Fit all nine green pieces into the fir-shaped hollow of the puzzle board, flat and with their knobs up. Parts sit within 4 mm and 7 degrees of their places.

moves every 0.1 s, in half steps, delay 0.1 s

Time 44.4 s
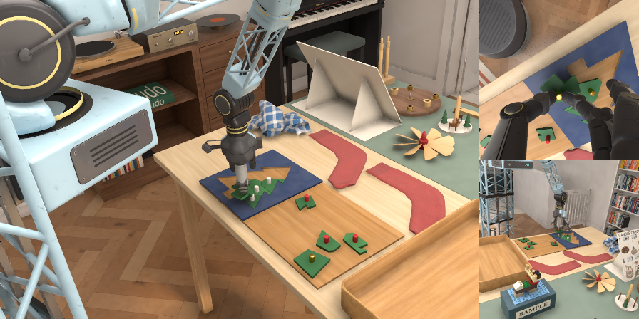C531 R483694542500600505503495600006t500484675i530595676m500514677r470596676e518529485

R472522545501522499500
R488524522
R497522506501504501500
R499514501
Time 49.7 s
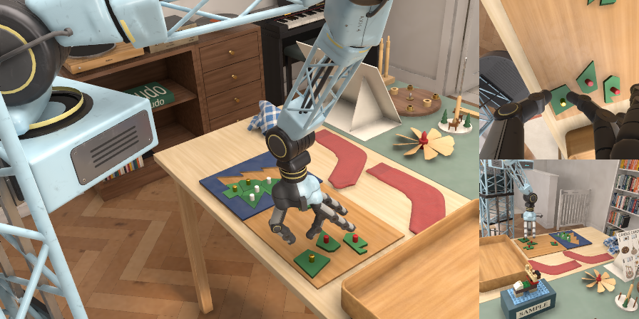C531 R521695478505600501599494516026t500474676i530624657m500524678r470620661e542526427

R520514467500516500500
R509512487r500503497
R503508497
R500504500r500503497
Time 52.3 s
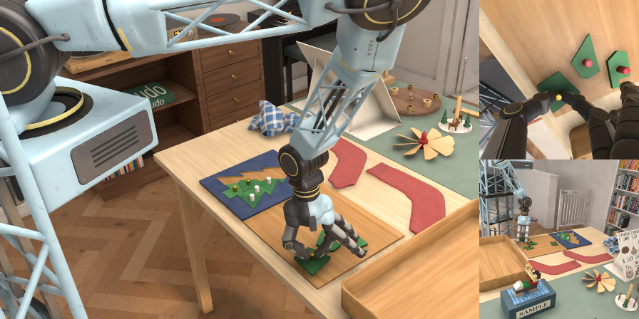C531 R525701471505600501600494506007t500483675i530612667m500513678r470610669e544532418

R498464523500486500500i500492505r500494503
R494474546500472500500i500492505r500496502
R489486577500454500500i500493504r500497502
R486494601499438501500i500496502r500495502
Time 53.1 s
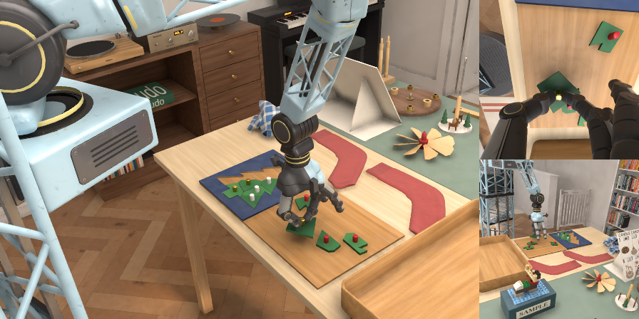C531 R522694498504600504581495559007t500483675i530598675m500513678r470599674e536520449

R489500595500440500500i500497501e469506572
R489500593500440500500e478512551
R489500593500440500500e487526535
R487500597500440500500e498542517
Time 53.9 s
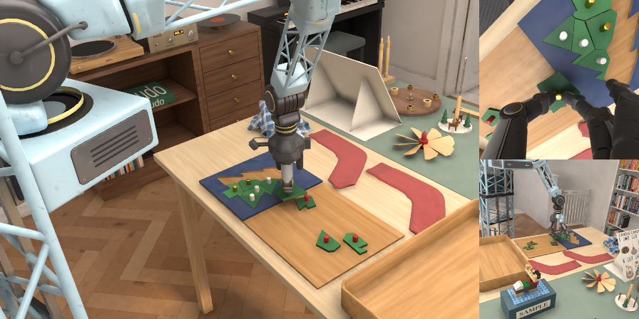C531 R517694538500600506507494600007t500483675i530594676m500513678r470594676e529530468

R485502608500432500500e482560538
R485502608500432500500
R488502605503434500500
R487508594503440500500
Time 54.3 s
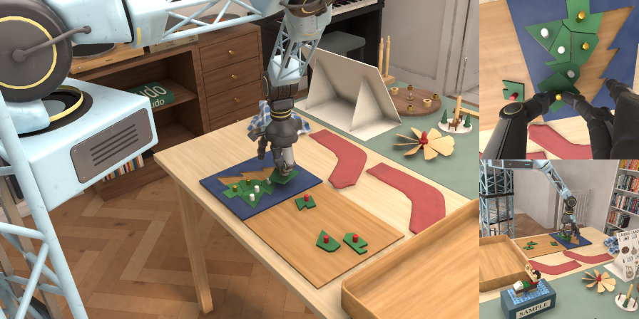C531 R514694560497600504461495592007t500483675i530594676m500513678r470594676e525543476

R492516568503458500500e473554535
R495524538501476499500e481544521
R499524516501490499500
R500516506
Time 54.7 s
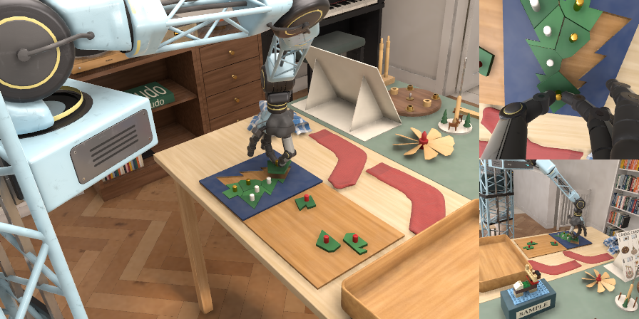C531 R511697575495600504434494575007t500483675i530594676m500513678r470594676e519554483

R499510499
hold
hold
hold
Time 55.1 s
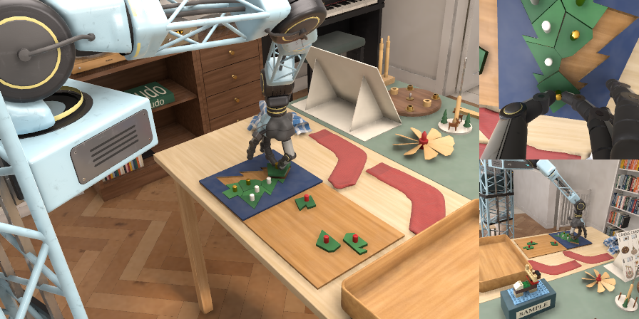C531 R511699575496600504433494574007t500483675i530594676m500513678r470594676e518556484

R500500506487498502500
R499498510476496505500
R495500509479498505500
R494504503
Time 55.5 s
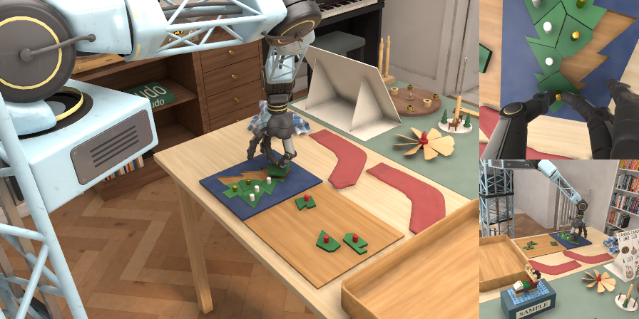C531 R512699576494600496432499573006t500483675i530594676m500513678r470594676e515559487

R501506499
R501510499
R501510501
R503508503
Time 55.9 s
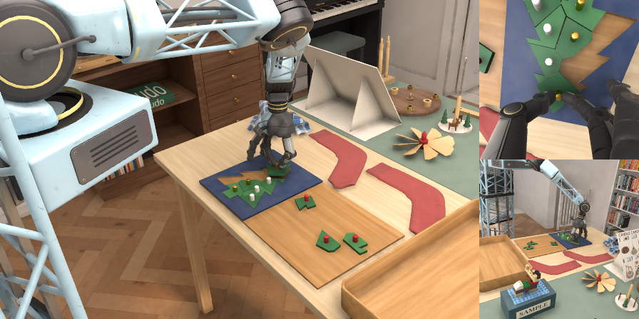C531 R511701576493599492432501573007t500483675i530594676m500513678r470594676e513562489

R506504503
R501504501
hold
hold
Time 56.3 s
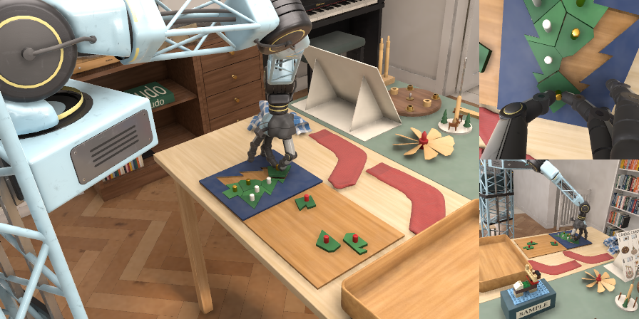C531 R512702577493599492432501573006t500483675i530594676m500513678r470594676e512563490

R501500499
hold
R500500500
hold
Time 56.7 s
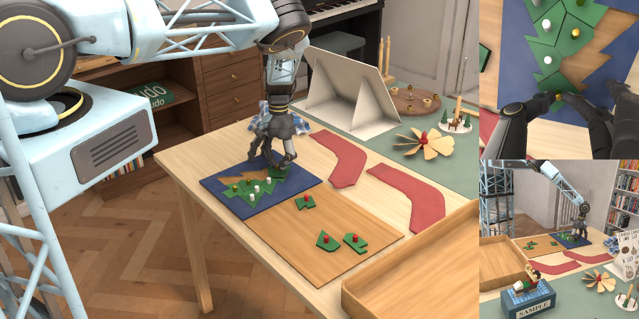C531 R512702576493599492432501573006t500483675i530594676m500513678r470594676e512563490

Rt500513495m500479491
Rt500501500m500499500
Rt500499500m500501500
hold
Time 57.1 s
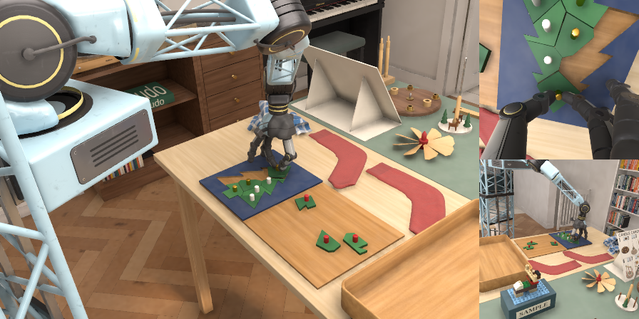C531 R512702577493599492432501573009t500482675i530594676m500514679r470594676e512563490

Rt500499499m500500499
hold
Rt500497499m500502499
hold
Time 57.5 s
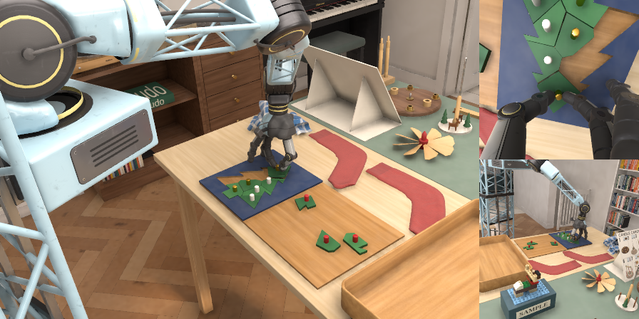C531 R512702577493599492432501573012t500480675i530594676m500516678r470594676e512563490

Rt500498500
Rt500499501i500514493m500503501r500514493
R500496500t500495501i500517491m500506501r500520489
R500490500t500496501i500517490r500520488
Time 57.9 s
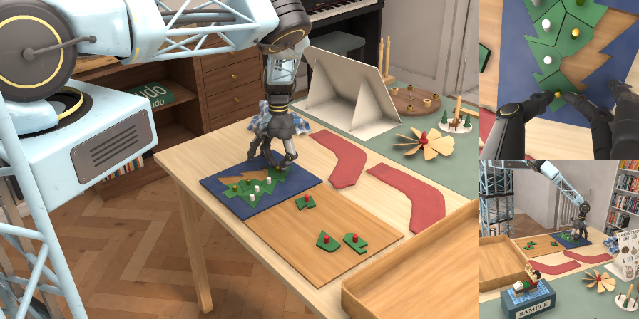C531 R512702577493599492432501573017t500478675i530601673m500518678r470601673e512563490

R501480499i500516489r500516489
R500472497i500514490m500502500r500512491
R506470487500508500500i500510492
R514474470500520500500i500505495r500504496e531470466
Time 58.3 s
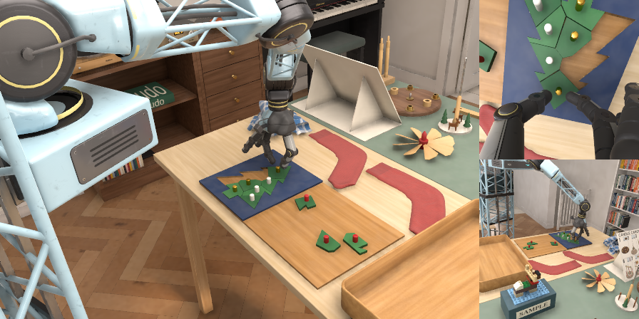C531 R512698576493599492432501574025t500475676i530621660m500523678r470622659e513560489

R529482442503538500500
R543492415503554500500i500502498r500501498
R553496394504566498500r500505496e561450418
R556500386504572498500r500505496e558448412
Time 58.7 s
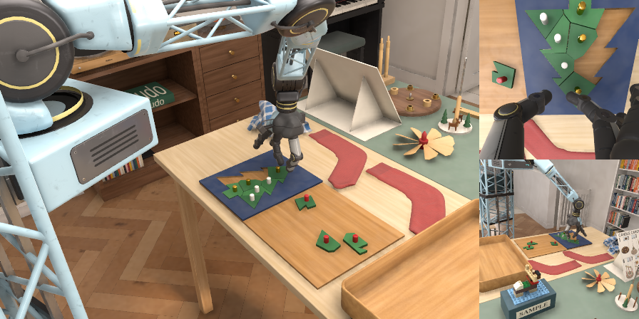C531 R519695563493600496457500590025t500474676i530624657m500523678r470620661e522552480

R554500384503576497500e549444417
R554500384503576497500
R554498384503574497500
R556500383500574497500e525446437
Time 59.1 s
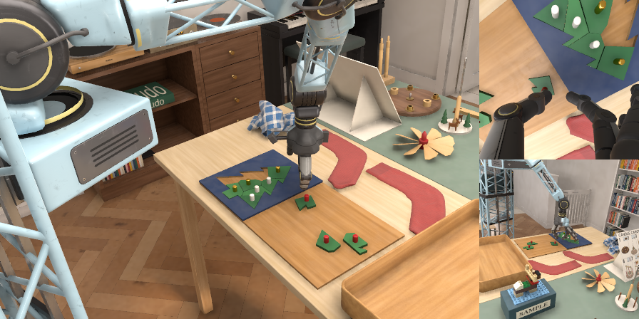C531 R530695540495600503509498600026t500474676i530625656m500523678r470625657e532540464

R554498384500574497500
R554500387500576497500
R554498387500576494500e504446471
R554498387497574494500
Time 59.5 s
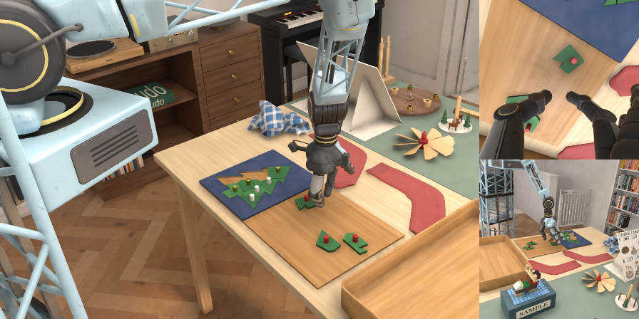C531 R541695516499600506559496581026t500474676i530625656m500523678r470625657e536529453

R553498389498572496500
R552500393498570496500
R543504409497560497500e497478497
R533508435497544497500e500494497
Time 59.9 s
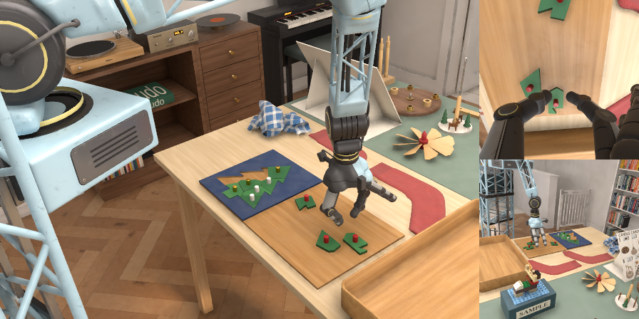C531 R552695494504600504591495542026t500474676i530625656m500523678r470625657e535520449

R518514460497526497500e501504499
R508514480499512499500e500510506
R501508496e499506507
R500502503e499502504
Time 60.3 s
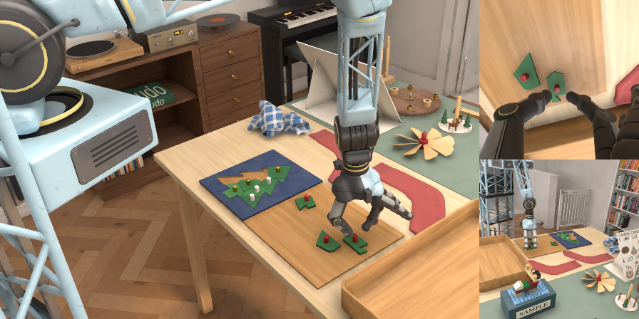C531 R556697486505600502596494526026t500474676i530625656m500523678r470625657e536520448

Re499500504
hold
R500500500
R499504499
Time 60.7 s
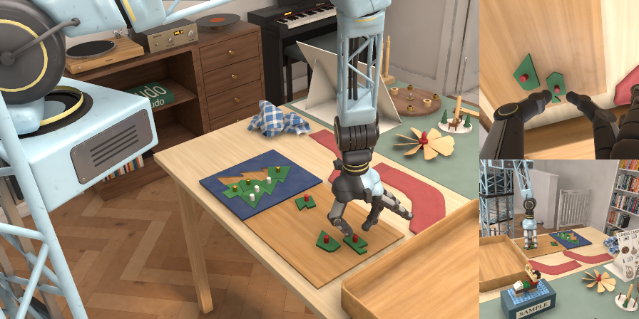C531 R556697487505600502596494526026t500474676i530625656m500523678r470625657e536520449

R497510500
R497516500
R497522500
R497522500t500503500m500496500
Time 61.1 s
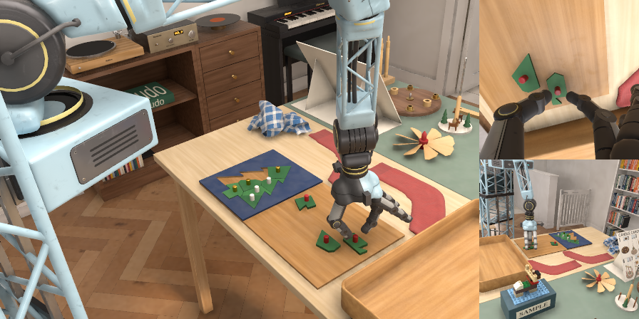C531 R555700487505600502596494526026t500474676i530625656m500523678r470625657e535521450

R497518500t500504500m500494500
R500510500t500504500
Rt500504501m500494500
Rt500504501m500494500
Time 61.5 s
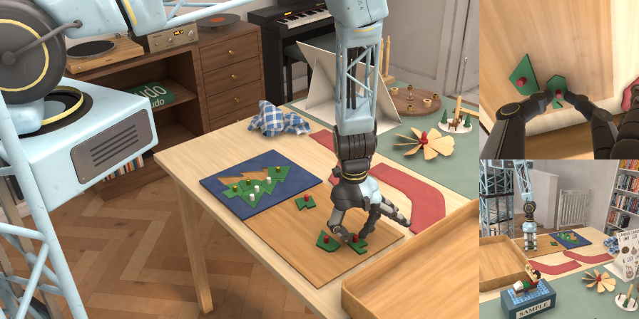C531 R555703487505600502596494526017t500478676i530625656m500518678r470625657e535524452

Rt500505500m500494500
Rt500506500m500494500
Rt500506498i500499501m500492497r500499501
Rt500515493i500496504m500477488r500496504
Rt500524488i500493506m500463478r500493506
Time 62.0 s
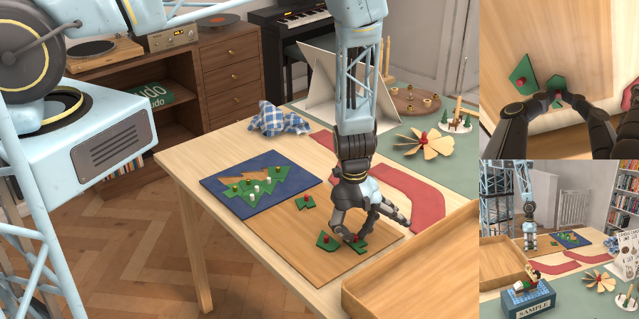C531 R555703487505600502596494526009t500481677i530625657m500514679r470625657e535524452

R500496500t500526486i500493506m500461475r500492507
R500490500t500527487i500492506m500460476r500492506
R500484500t500526487i500492506r500492506e502488489
R499476501i500492506r500492506
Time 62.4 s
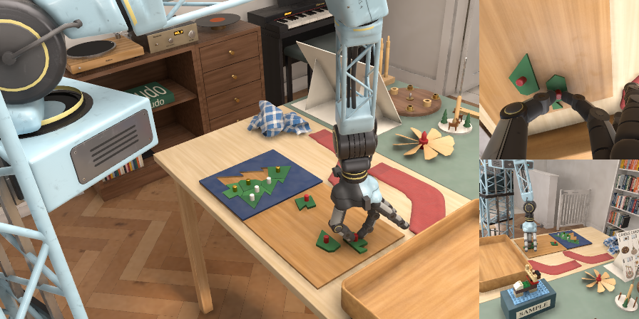C531 R555702487505600502596494526006t500483675i530617663m500513678r470617664e535524452

R499466501i500492505r500492505
R493464510499492501500i500492505
R486468525499478501500i500492505r500497502
R469482545500460500500i500492505r500495503
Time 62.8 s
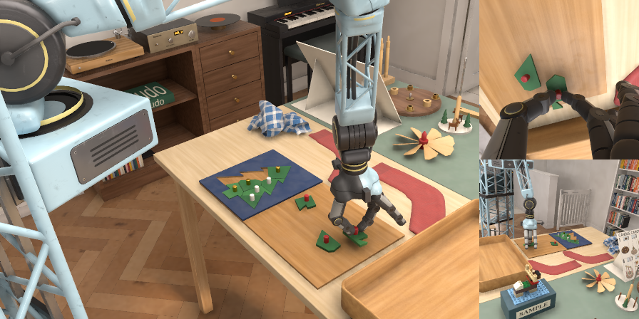C531 R555696487505600502596494528006t500483675i530607670m500513678r470606671e535519450

R455492567500442500500i500493504e491502524
R446498583500430500500r500497502e493514526
R445500590500424500500r500498501e494520524
R443500589500422500500e494524527
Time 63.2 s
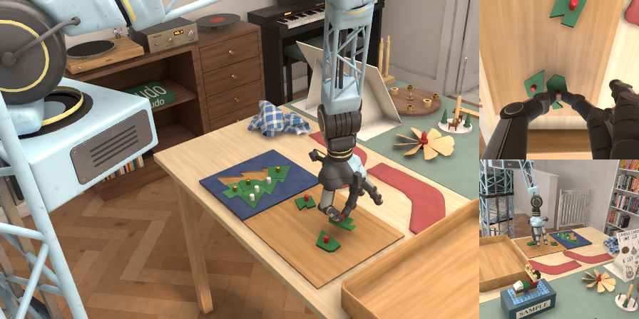C531 R546694500504600504579494561006t500483675i530599675m500513678r470603673e534518453

R442502590500422500500i500498501r500500499e494528527
R440500592500422500500r500499500e493530529
R440502592500422500500m500460475r500498501e491532530
R442500590501422501500r500495502e491536530
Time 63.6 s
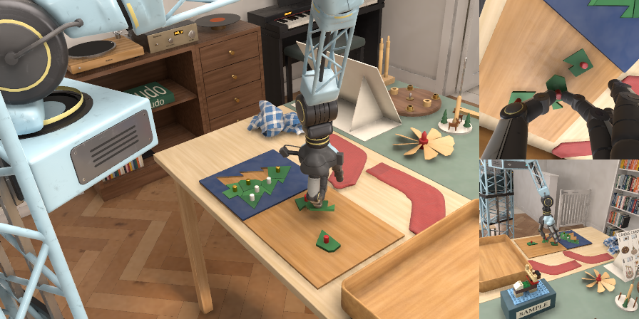C531 R535694518502600505534494594006t500483675i530598676m500513678r470601673e532523459

R442500590501422501500e490538532
R442500590500422500500e489544533
R442500590500422500500r500497501
R440500592501422501500
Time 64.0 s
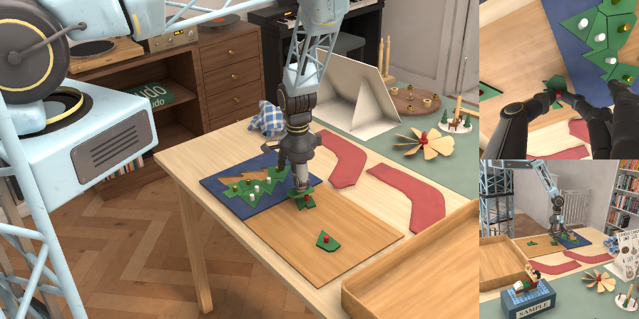C531 R523694537499600506480494598006t500483675i530597676m500513678r470596675e530531465

R440500592501422501500
R443500592503422500500e475546545
R442502590503422500500
R444502587501426501500
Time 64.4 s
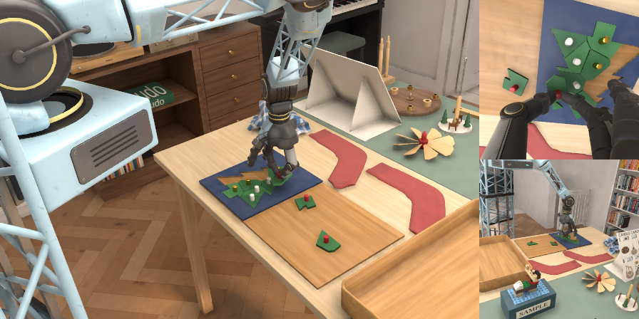C531 R510694556496600504431494572006t500483675i530597676m500513678r470594676e526540475

R448504580500430500500e465548547
R459512563501446499500
R475520539503466500500
R488522519503482500500
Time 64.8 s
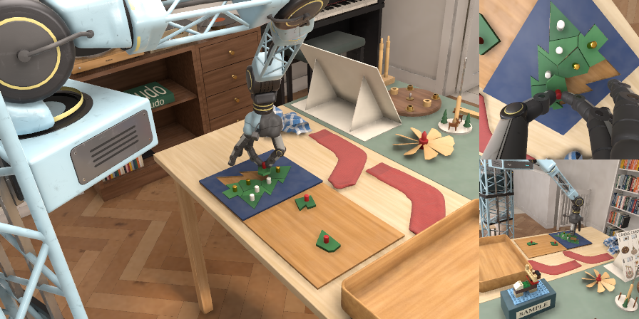C531 R500695572494600502405494532006t500483675i530597676m500513678r470594676e519550484

R497522506
R500514503
hold
R499500499500500500500
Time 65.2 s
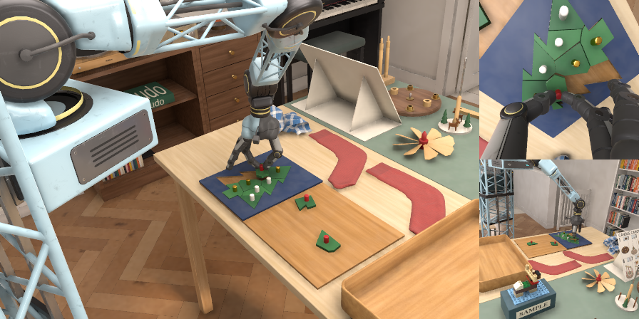C531 R498699574494600502403493524006t500483675i530597676m500513678r470594676e517554486

hold
hold
R499502501499502501500
R496504504501502501500
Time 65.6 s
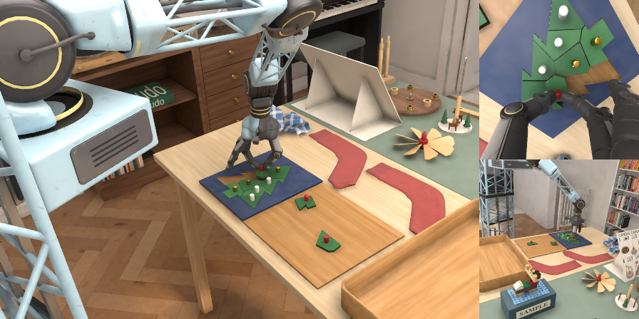C531 R498699574494600502403493524006t500483675i530597676m500513678r470594676e517554486

R493504502508502494500
R493502496515500484500
R493502493515500484500
R494506495511500491500
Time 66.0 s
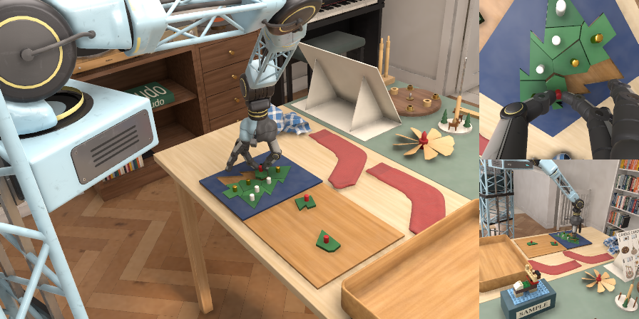C531 R497700574498600507403497525006t500483675i530597676m500513678r470594676e516551488

R501508496
R505504494500500500500
R506504497493500505500
R506504503488500510500
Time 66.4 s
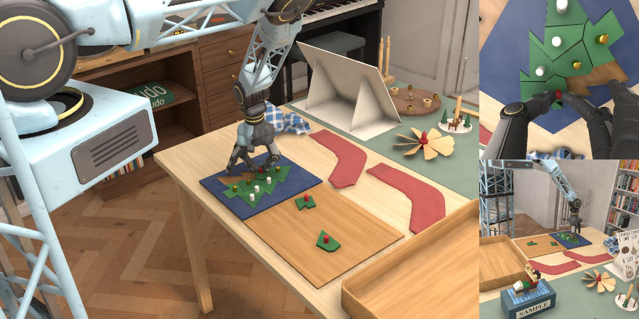C531 R497701574502599512403499525006t500483675i530597676m500513678r470594676e515548489

R506506505487500515500
R506504505488500513500
R503504503492500509500
hold
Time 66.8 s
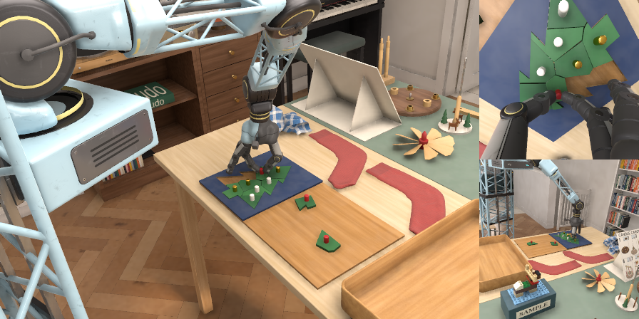C531 R498702574494600503403493525006t500483675i530597676m500513678r470594676e516555487

hold
R500502500
hold
hold
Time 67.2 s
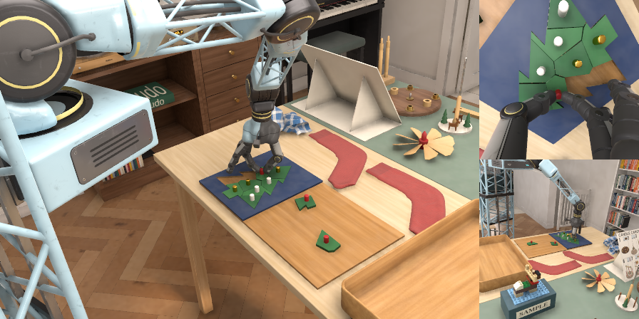C531 R498703574492600502404492525006t500483675i530597676m500513678r470594676e516557487

hold
hold
Rt500513495m500478490
Rt500499500m500499500
Rm500501500
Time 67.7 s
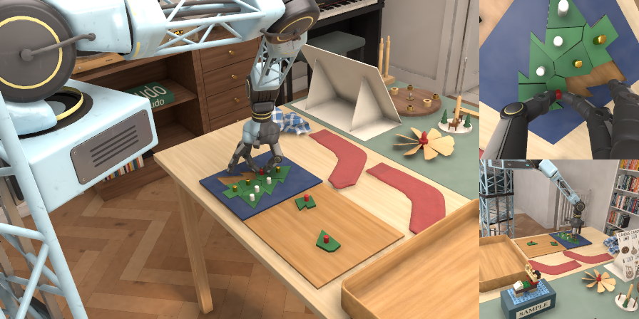C531 R498703574492600502403492525007t500483675i530597676m500513678r470594676e515557487

hold
Rt500500499m500500499
Rt500499499m500500499
Rt500496499m500503499
Rt500496500
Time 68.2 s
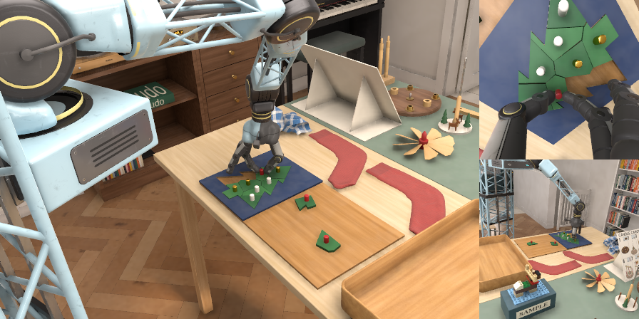C531 R498703574492600502403492525012t500480675i530597676m500516678r470594676e515557487

Rt500497500m500503500
Rt500500501i500513492m500503501r500514493
R500496500t500496501i500517490m500506501r500517491
R500488500t500497500i500516490m500505500r500517490
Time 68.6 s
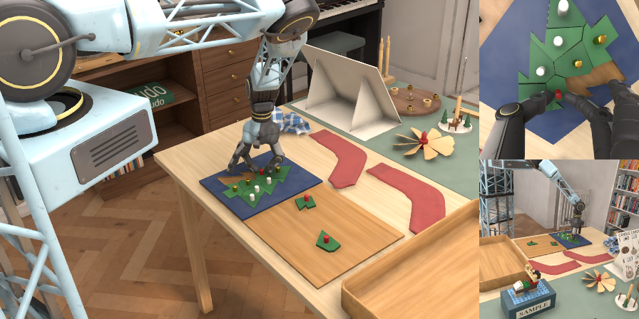C531 R498703574493600502403492525018t500477675i530599675m500519678r470597675e515557487

R500476500t500497500i500516489r500516489
R501468499i500512491r500513490e510480492
R508468488500502500500i500509493r500511492
R521474471500506500500
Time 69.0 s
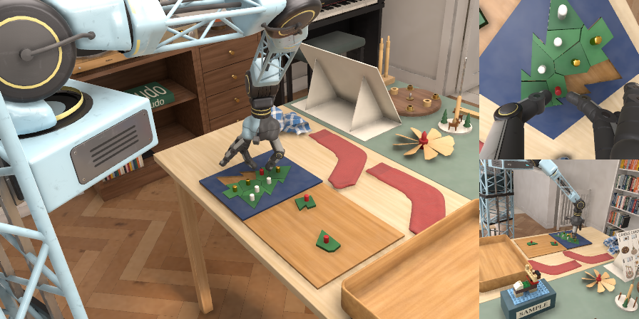C531 R498699574493600502403492525025t500474676i530620661m500523678r470618662e516554486

R543482447500510500500
R562490421500514500500i500501499e545468439
R575496403500516500500e552470423
R580500394500518500500
